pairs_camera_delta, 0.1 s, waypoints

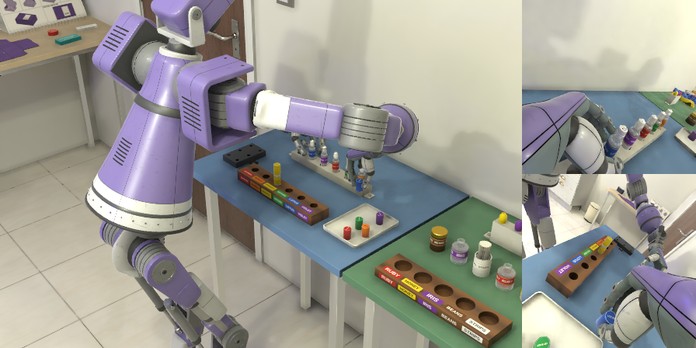R 265 23 1804, 4 86 51, -70 -34 63, 12, tips 15 33 123, 23 59 125, 6 60 124, -10 40 59. L 157 -73 2075, 26 86 -43, -96 17 -23, 34, tips 15 -22 124, 24 -71 125, 6 -72 125, -10 -40 66. Base. Camera 1868, -3 -86 -51

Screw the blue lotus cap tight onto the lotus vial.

R: position x=-15 y=-39 z=+17 rotation rx=-0.6 ry=-5.4 rz=-2.6 grip=-12 thumb thumb_x=+2 thumb_y=+18 thumb_z=-6 index index_x=-2 index_y=-11 index_z=-4 middle middle_x=+0 middle_y=-8 middle_z=-3 ring ring_x=+0 ring_y=+0 ring_z=-1 | L: position x=+0 y=-1 z=+0 rotation rx=-0.5 ry=-0.2 rz=-0.3 grip=+1 thumb thumb_x=+0 thumb_y=+1 thumb_z=+0 index index_x=+0 index_y=-1 index_z=+0 middle middle_x=+0 middle_y=+0 middle_z=+0 ring ring_x=+0 ring_y=+0 ring_z=+0 | base forward=-1 left=+0 turn_left=+0.0
